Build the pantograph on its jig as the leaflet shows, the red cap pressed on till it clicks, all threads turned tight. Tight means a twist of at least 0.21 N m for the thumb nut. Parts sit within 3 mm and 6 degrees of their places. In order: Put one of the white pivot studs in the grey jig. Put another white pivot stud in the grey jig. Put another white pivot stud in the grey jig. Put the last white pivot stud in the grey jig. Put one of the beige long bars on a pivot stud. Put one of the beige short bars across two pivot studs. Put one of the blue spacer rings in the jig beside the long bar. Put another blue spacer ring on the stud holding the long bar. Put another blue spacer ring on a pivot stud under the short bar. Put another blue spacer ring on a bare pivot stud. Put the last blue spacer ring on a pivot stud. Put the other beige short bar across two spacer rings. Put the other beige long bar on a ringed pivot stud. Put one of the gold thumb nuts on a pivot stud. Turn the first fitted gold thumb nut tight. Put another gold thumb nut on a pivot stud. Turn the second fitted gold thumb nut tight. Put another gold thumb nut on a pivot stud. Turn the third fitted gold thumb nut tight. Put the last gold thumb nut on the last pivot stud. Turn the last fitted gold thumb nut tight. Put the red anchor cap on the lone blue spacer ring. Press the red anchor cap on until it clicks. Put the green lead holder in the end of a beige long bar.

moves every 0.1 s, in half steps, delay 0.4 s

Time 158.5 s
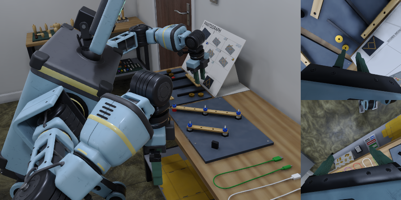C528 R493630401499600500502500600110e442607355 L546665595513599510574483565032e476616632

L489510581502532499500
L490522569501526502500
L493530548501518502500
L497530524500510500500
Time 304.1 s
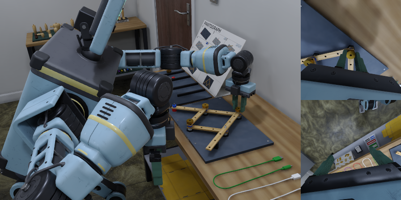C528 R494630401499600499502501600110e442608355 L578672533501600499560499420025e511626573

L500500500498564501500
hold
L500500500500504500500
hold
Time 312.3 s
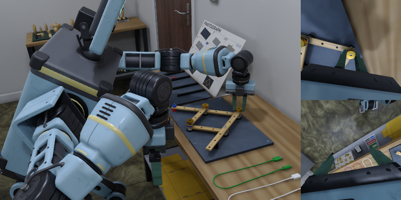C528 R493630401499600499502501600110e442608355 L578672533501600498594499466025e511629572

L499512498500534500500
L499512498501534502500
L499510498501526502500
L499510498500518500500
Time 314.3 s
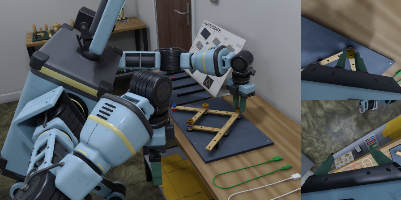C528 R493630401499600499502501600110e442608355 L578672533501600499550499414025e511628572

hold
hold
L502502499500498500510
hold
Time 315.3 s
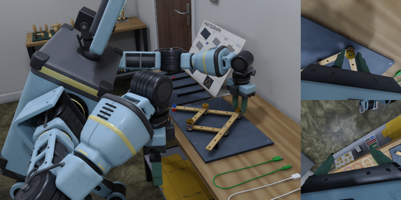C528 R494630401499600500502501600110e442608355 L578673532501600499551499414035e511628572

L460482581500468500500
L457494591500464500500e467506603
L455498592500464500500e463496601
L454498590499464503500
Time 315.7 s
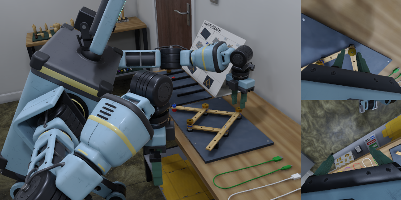C528 R494630401499600500502500600110e442608355 L577667535501600499554499416035e511626575

L453500588499464503500e453496586
L456502589500464500500e448488585
L457500591500464500500
L454500590499464503500
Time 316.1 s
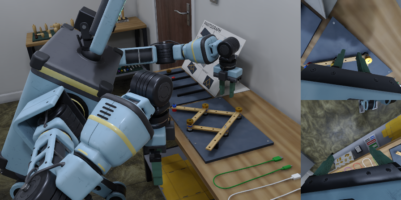C528 R494630401499600500502500600110e442608355 L568664554502600500574498432035e504628597

L454500590499464503500
L456500589500464500500
L456500589500466500500
L456500589500466500500
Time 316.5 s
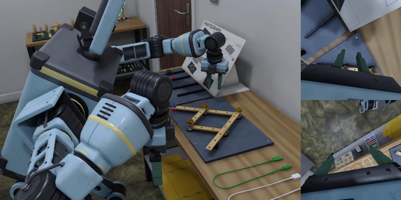C528 R493630401499600500502500600110e442608355 L558664573502600500589498455035e493627615

L456500589501464502503
L456500589501464502500
L456500589500464500500
L455498592500464500500
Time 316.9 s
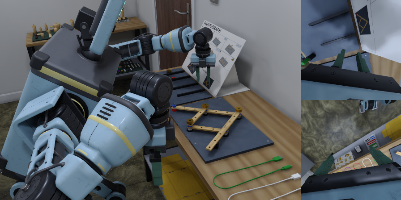C528 R493630401499600500502500600110e442608355 L548664593501600499598498481035e480627628

L454500590500464500500
L456500589500464500500
L456500589500464500500
L457498591501464502500
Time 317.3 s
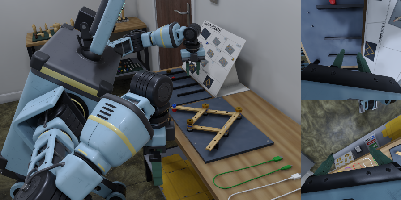C528 R494630401499600500502500600110e442608355 L539664613501600500600499508038e466625637

L456498589500464500500
L456500589500464500500
L456502589503466501500
L456506586502466499500
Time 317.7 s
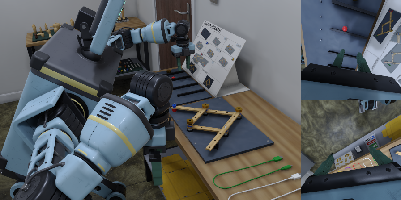C528 R493630401499600500502500600110e442608355 L529664633501600500594499535038e452621643

L461518576500470500500
L470534560500476500500
L482542538501484502500
L491538515
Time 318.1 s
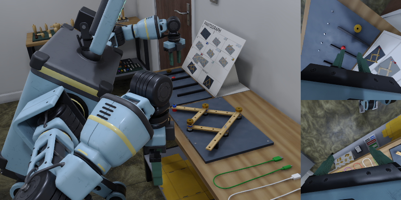C528 R493630401499600500502500600110e442608355 L519664652501600500581499559038e442618645

L498526501
hold
hold
hold
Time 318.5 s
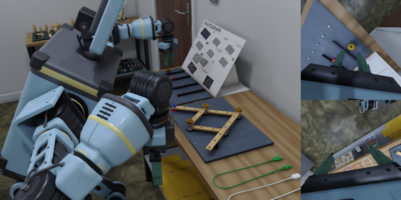C528 R493630401499600500502500600110e442608355 L513671666501600500569499573038e437616646

hold
hold
hold
hold
L500514500
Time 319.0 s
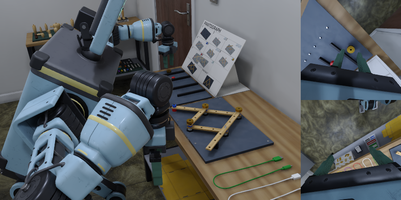C528 R493630401499600499502501600110e442608355 L513674666501600500568499573038e437616646

L500530500
L498536501
L498534501
L500524500501500497500
L500516500
L498508501500500500500
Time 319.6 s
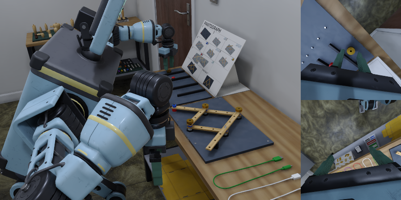C528 R493630401499600500502501600110e442608355 L513678666501600500568499573038e437617646

L500502500
hold
L500500500500500500462
L500500500
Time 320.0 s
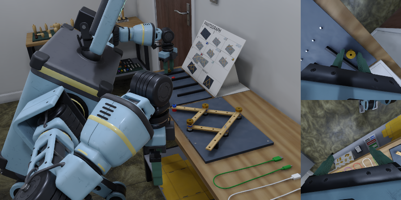C528 R493630401499600500502501600110e442608355 L512683666501600500568499573038e437617646

hold
hold
L500496500
L500474500
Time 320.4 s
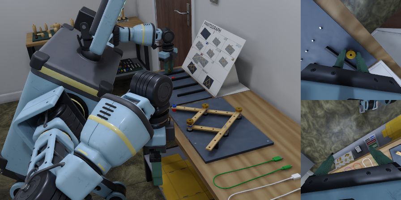C528 R493630401499600500502501600110e442608355 L512683666501600500568499573027e438617646

L502448499
L502428492500498500500
L506422480500494500500
L515442450500484500500
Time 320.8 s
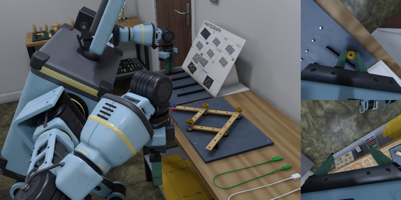C528 R494630401499600499502501600110e442608355 L512682666501600500568499573026e438617646

L525468419500474500500
L532486403500468500500
L531496398498468501500
L532500395497468499500
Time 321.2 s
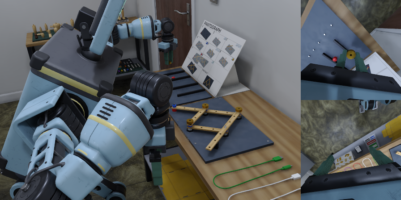C528 R493630401499600499502501600110e442608355 L513667663502600501566499575026e437616646

Re498500501 L532502395499466498500e541510492
L532500395500466500500e547510491
L532500395500466500500
L530502396498466501500
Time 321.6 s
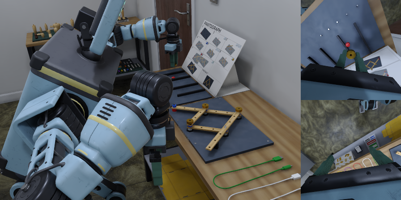C528 R493630401499600499502501600110e442608355 L520664641501600500547499588026e441618645

L531500398497468499500
L532500395499468498500
L532502395500466500500
L532502395500466500500e573514462
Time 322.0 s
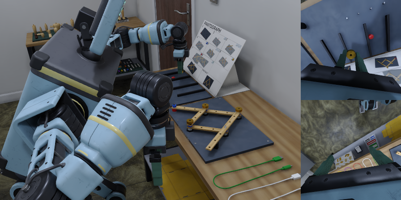C528 R493630401499600499502501600110e442608355 L526664618501600501523499597026e451621643

L533500397500466500500
L530498396499466498500
L530500396497468499500
L532500395498468501500e570506439
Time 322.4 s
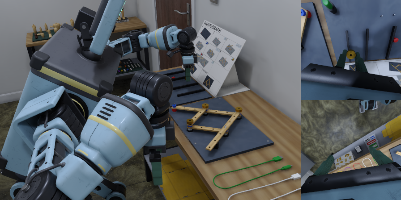C528 R493630401499600499502501600110e442608355 L533664596501600500498500600026e466626637

L532502395500466500500e568490436
L533500397499466498500e561488436
L531500398499466498500e558496428
L530500396500468500500e555496423
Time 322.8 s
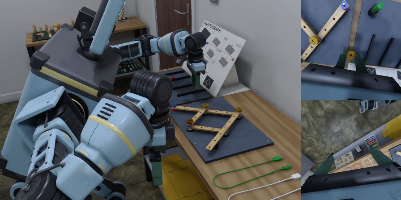C528 R493630401499600499502501600110e442608355 L540664573501600499474501597026e482629626

L530500396500468500500e551484421
L530500396500466500500e546482417
L532500395499466498500e542486410
L533500397499468498500
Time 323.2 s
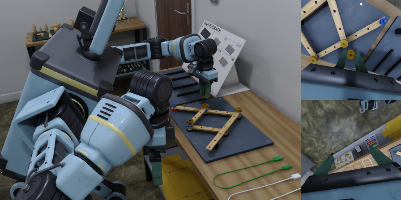C528 R493630401499600499502501600110e442608355 L546664550500600499450501587026e496627611

L532500400499468498500
L526502409499472498500
L522504424501476497500
L515510450500484500500
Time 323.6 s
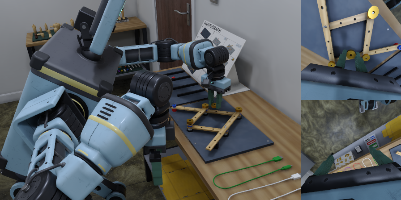C528 R493630401499600499502501600110e442608355 L553664527500600499430501572026e507624592

L510514472500492500500
L505510489499496498500
hold
hold
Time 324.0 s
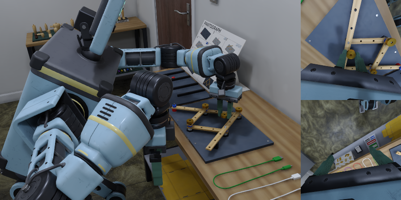C528 R493630401499600499502501600110e442608355 L558665509501600499417501556026e512623572

hold
hold
hold
hold
